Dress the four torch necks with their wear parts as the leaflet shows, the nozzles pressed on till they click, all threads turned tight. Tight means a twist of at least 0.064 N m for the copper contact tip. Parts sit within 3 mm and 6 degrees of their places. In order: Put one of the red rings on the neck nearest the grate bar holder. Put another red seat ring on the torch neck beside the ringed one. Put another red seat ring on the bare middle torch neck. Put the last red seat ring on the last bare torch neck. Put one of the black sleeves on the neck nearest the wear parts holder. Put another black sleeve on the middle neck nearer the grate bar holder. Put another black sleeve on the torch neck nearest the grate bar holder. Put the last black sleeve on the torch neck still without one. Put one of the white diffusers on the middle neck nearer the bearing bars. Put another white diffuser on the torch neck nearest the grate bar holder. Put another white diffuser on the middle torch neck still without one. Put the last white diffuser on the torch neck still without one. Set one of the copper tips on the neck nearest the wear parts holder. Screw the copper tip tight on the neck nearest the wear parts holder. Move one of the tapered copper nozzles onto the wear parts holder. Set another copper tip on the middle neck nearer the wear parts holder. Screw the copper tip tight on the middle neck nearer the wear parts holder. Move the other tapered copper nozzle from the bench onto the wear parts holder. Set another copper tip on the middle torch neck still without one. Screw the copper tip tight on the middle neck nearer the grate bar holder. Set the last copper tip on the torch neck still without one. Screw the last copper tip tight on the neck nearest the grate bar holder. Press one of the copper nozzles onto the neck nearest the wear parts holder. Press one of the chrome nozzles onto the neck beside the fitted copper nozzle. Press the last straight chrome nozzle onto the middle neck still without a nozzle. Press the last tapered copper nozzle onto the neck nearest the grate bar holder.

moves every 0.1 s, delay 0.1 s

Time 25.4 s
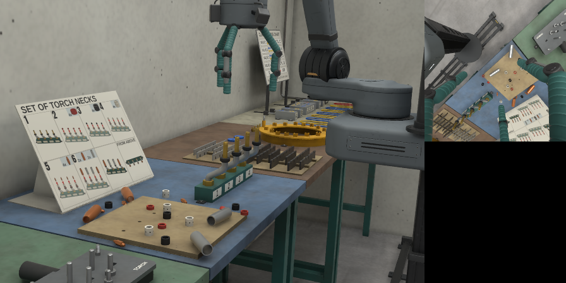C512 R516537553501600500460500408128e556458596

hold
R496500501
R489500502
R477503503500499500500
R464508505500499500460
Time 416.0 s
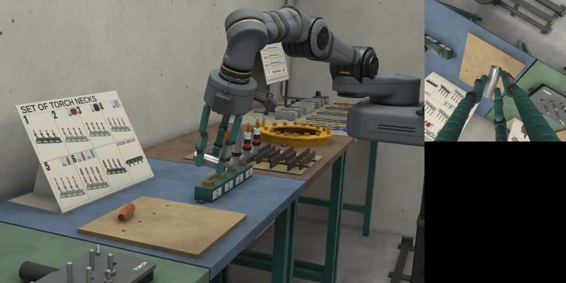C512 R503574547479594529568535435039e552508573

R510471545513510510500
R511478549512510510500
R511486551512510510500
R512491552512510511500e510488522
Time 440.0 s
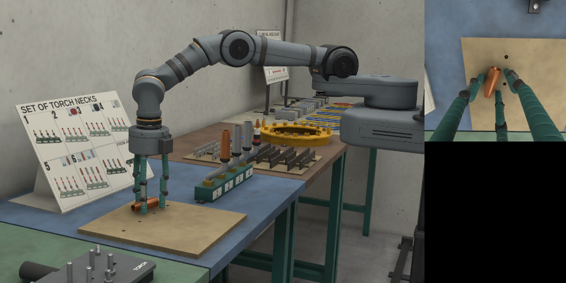C512 R462617591500600500594500534057e512517608

hold
hold
R500500500500499500460
R500500500500499500460
R500500500500500500460
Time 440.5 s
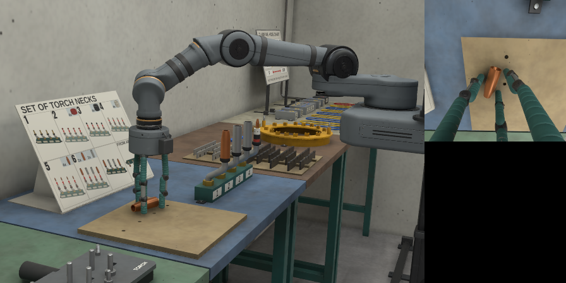C512 R462617591500600500594500535053e512517608

R500500500500501500460
R500500500500500500460
hold
hold
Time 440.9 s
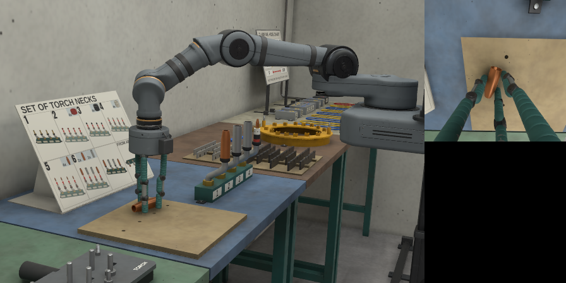C512 R462617591500600500594500535039e512517608

hold
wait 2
R500493500
R500484500500501500500
R501473502502504501500
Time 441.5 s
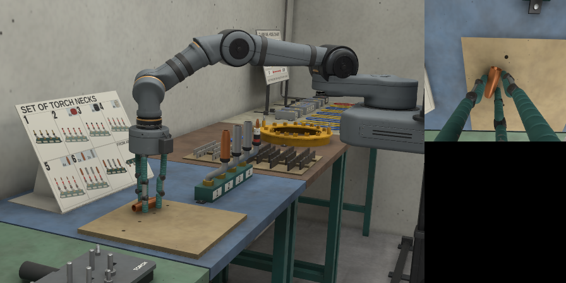C512 R462616591500600500594500535038e513516608

R503465504505507502500
R504463506508510504500
R505464507509513505500
R505464508509514506500
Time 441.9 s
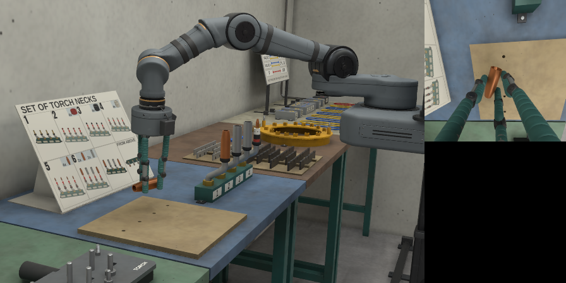C512 R463602593497600506597502525038e516505607

R506464509510514507500
R507464510510514507500
R508465511509514507500
R510466512509514508500e517481497
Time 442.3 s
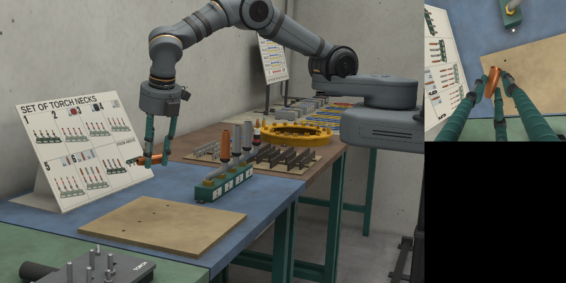C512 R466586597490597521599509505038e523493604

R512468515509514509500
R515471518508514510500
R517473520508514510500
R519476522508514510500
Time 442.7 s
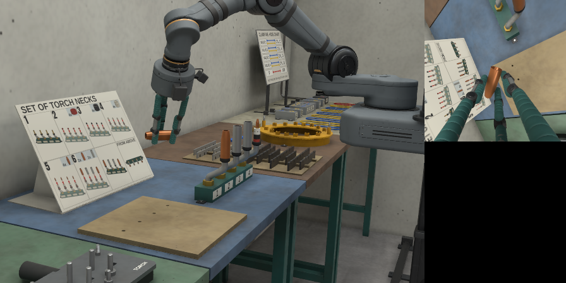C512 R471573603483592536596523487038e531483604

R521480524508513511500
R523485526508513511500
R524488526507513511500
R524491526507512512500
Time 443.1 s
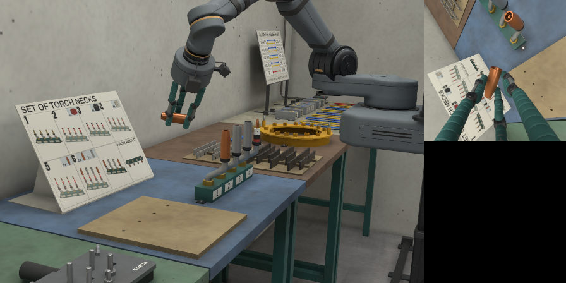C512 R480564613476583550587541472038e540475607

R525494527507511513500
R525496528506511513500
R526497528506511513500
R526498527505511513500
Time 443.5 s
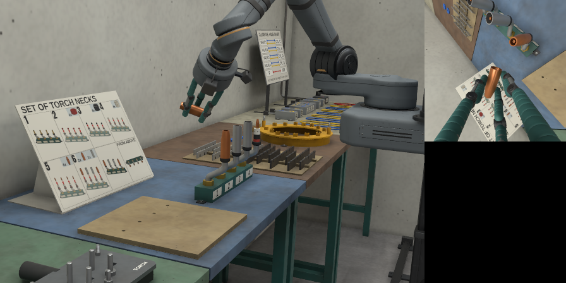C512 R491561624470572562571560464038e548471610

R525498526505510514500
R525498527505510515500
R525498527505510515500
R526498527505509515500
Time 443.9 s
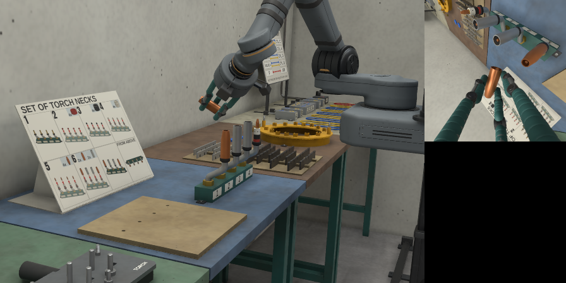C512 R502560636466560573550577460038e554471611

R526498526505508515500e510507499
R526498526505508515500
R526498527504507516500
R525498527504506516500
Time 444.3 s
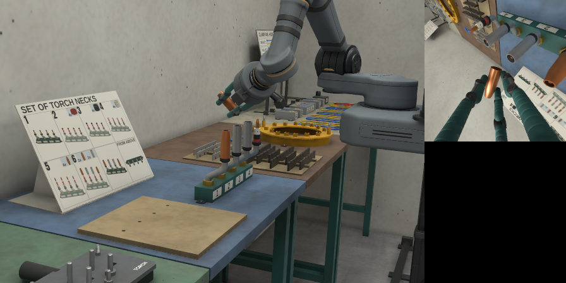C512 R514559648463545581525589463038e558473610

R525498526504506516500
R525498526503506517500
R525498527503505517500
R524499528504504517500
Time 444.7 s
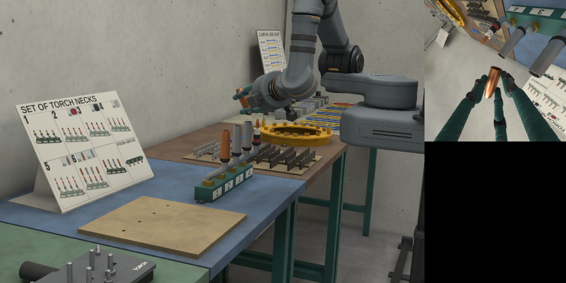C512 R525558659459529587499595468038e562479606

R522501529504504517500
R516506529503504517500
R509510530502503516500
R502512526502502514500
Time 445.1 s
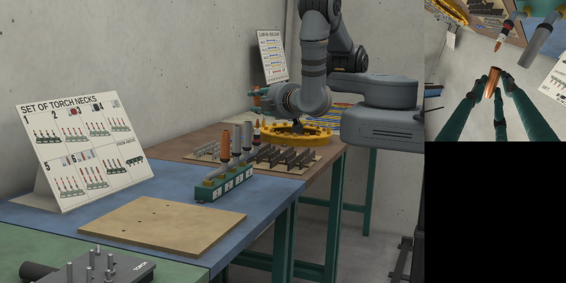C512 R535559672458512590472593475038e563491602

R498512520502500511500
R497509512501500507500
R497505506500500504500
R499502503
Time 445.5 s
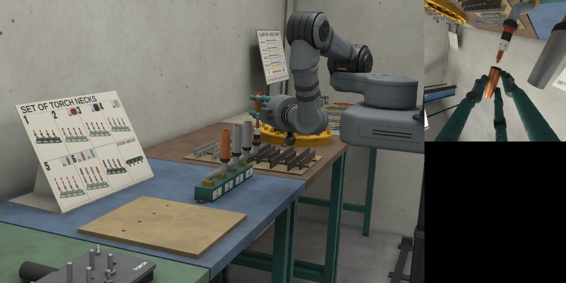C512 R535563681458501591456587479038e558505603

hold
hold
R500499500
hold
